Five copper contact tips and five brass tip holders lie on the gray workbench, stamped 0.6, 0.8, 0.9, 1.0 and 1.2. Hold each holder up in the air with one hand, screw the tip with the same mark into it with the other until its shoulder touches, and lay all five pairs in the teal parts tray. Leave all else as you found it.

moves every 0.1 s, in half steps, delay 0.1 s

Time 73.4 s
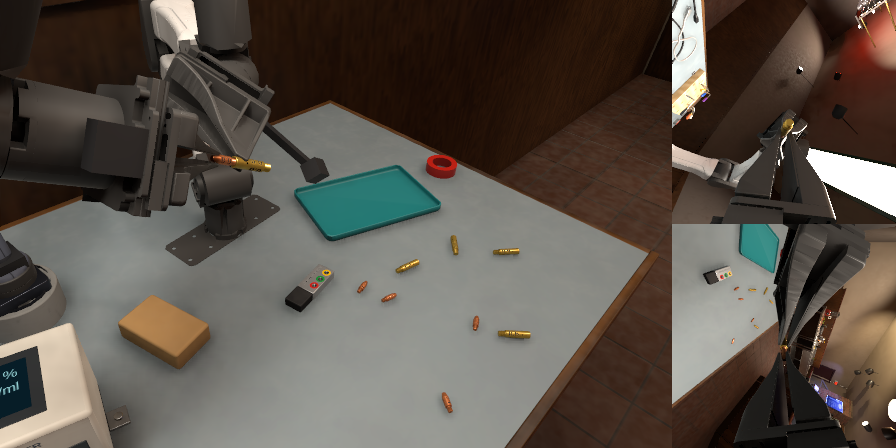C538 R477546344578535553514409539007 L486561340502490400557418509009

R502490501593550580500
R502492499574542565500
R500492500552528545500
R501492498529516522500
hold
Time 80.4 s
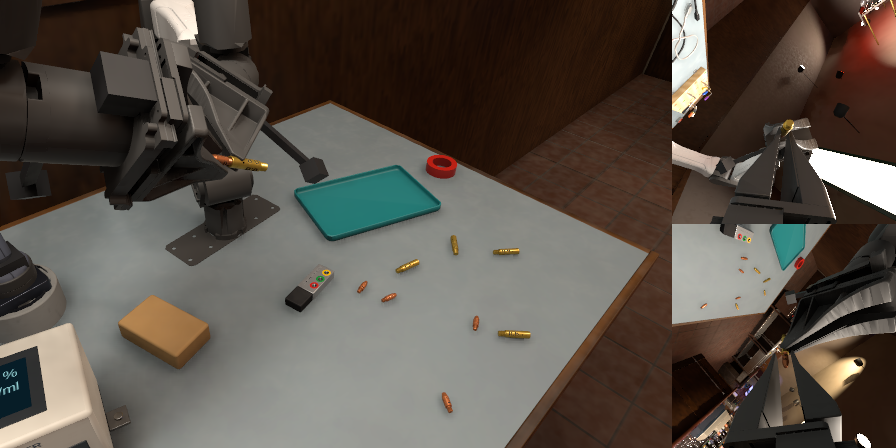C538 R477547346576526560457451576019 L485560340501490400557418508009

R498494499402444408500
R498496499404444409500
R496498501402444408500
R496498501402444408500
R496500499402444408500
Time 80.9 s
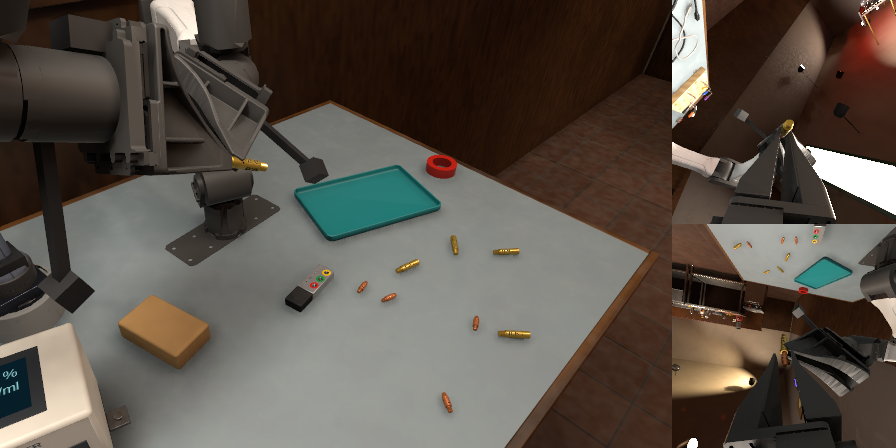C538 R477547345565526571427546550019 L485560340501490400557418508009

R499502498402446410500
R498502499403446412500
R498502501413450421500
R496502501429458434500
R495500505454472457500
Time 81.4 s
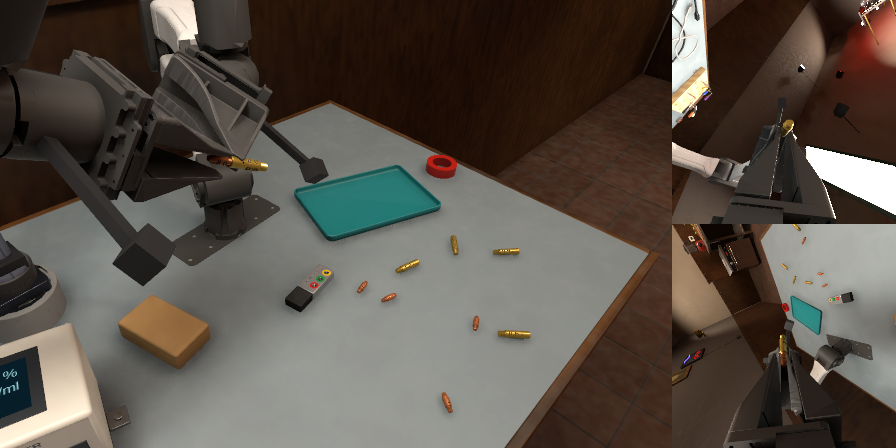C538 R478547344558538572470592475019 L485560340501490400557418508009

hold
hold
hold
hold
hold
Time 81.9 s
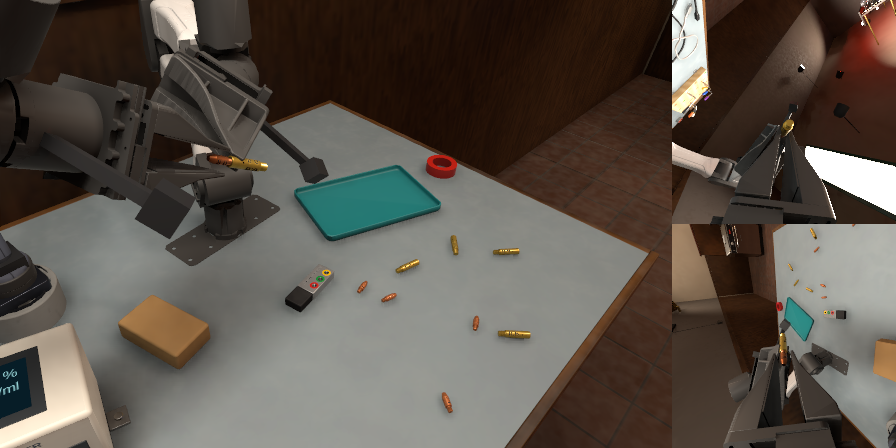C538 R478547345556540572486591460019 L485560340501490400557418508009

hold
R496500499518512519488
R496500499541524542500
R496498501568538563500
R498496501582548580497
